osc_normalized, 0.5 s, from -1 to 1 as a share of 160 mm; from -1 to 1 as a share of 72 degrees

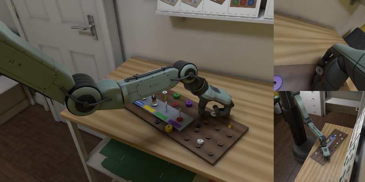R 756 -177 818, 0 0 -100, 84 -54 0, 20, tips 22 29 129, 23 83 130, 8 52 90, -13 48 80. Base. Camera 142 -632 1473, 43 70 -57, 80 -58 -12

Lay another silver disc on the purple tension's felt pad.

[0.000, 0.000, 0.000, 0.000, 0.000, 0.000, 0.82, 0.000, 0.034, 0.004, 0.006, -0.057, 0.001, 0.000, 0.000, 0.000, 0.000, 0.000, 0.000, 0.000, 0.000, 0.000]
